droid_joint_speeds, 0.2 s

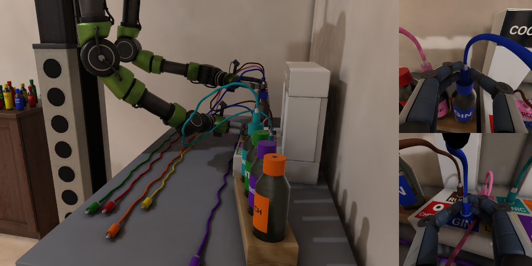R joints -29 -4 61 138 -31 -54, 526 17 92, 98 16 -13, 17 -98 9, 8, tips 0 -13 143, 12 12 146, -12 14 147. L joints 5 -16 96 89 -42 -4, 565 183 221, 99 5 -14, 4 -100 -6, 8, tips 0 12 143, 12 -12 146, -12 -14 146. Torso joints 763. Base. Camera 482 -1061 396, -12 95 -29, 99 13 0

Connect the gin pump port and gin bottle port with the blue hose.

[0.00, 0.01, -0.02, 0.01, -0.01, -0.02, 1.00, 0.000, 0.000, 0.000, 0.000, 0.000, 0.000, 0.000, 0.000, 0.000, -0.01, 0.01, 0.00, 0.00, 0.01, 0.01, 1.00, 0.000, 0.000, 0.000, 0.000, 0.000, 0.000, 0.000, 0.000, 0.000, 0.004, 0.000, 0.000, 0.00]
